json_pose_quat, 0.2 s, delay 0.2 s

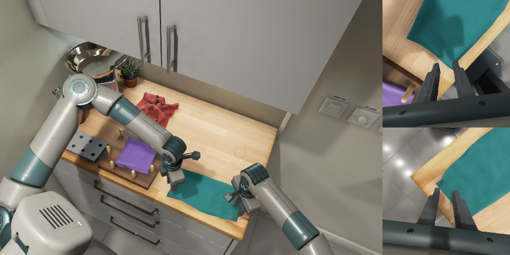R 490 -358 58, -1 0 -100, 70 71 0, 28. L 469 -88 57, 0 0 -100, -69 -73 0, 28. Base. Camera 17 -306 1092, 57 20 -79, 41 -91 6
{"right": {"position": [0.490, -0.358, 0.058], "rotation": [0.003, -0.381, -0.925, 0.000], "gripper": 0.028}, "left": {"position": [0.469, -0.088, 0.057], "rotation": [0.002, -0.929, 0.369, 0.002], "gripper": 0.028}, "base": [0.000, 0.000, 0.000]}

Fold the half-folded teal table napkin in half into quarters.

{"right": {"position": [0.508, -0.356, 0.056], "rotation": [0.001, -0.226, -0.974, -0.003]}, "left": {"position": [0.487, -0.089, 0.056], "rotation": [0.001, -0.978, 0.207, 0.001]}}
